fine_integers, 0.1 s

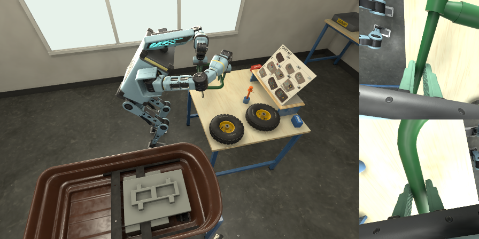R 589 -52 232, -1 1 -100, -100 -6 1, 25. L 419 38 237, 0 0 -100, 100 6 0, 15. Base. Camera 299 -1303 1227, -2 64 -77, 100 3 0
58850,-5193,23199,22820,-21541,-191,2465,41876,3767,23693,-21534,-22854,-7,1545,0,0,0

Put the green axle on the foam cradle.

58972,-6524,25545,22355,-22025,-186,0,42412,3344,25936,-22061,-22434,90,9,4,-3,0
